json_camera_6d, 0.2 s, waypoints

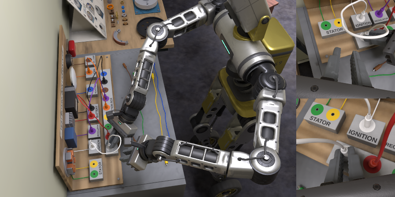R -145 177 1260, -49 81 33, -68 -59 44, 10. L -81 203 1130, -62 25 74, 35 -76 55, 19. Base. Camera 1174, -1 -59 -81
{"right": {"position": [-0.145, 0.177, 1.260], "rotation": [-0.552, 0.011, -0.834, -0.677, -0.590, 0.441], "gripper": 0.010}, "left": {"position": [-0.081, 0.203, 1.130], "rotation": [-0.703, -0.601, -0.380, 0.352, -0.758, 0.549], "gripper": 0.019}, "base": [0.000, 0.000, 0.000]}

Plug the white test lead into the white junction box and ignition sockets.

{"right": {"position": [-0.145, 0.177, 1.260], "rotation": [-0.563, 0.020, -0.826, -0.674, -0.591, 0.444], "gripper": 0.000}, "left": {"position": [-0.081, 0.203, 1.130], "rotation": [-0.704, -0.601, -0.378, 0.350, -0.757, 0.552], "gripper": 0.019}, "base": [0.001, 0.000, -0.001]}
